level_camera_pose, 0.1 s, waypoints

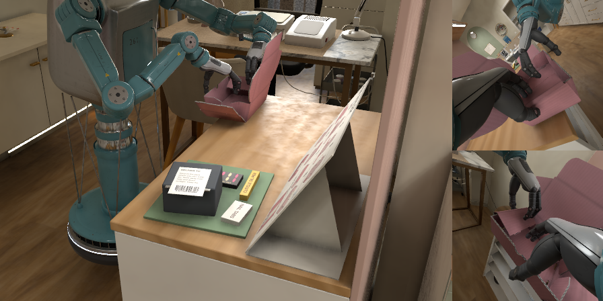R -12 606 1586, 5 97 25, 100 -5 3, 82, tips 15 -2 124, 21 93 126, 4 96 125. L 96 597 1654, -5 97 -25, 22 25 94, 37, tips 15 -21 124, 21 -72 125, 4 -73 125. Base. Camera 1486, 0 47 88, 100 -1 0
R497652646505597525600495503082t500500500i500500500m500500500 L524649664495597475522525594037t500500500i500500500m500500500 B500500500

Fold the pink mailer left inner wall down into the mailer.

R496653645504599512600496497083i500502500 L524650664495597475522526594036t500499500m500500501
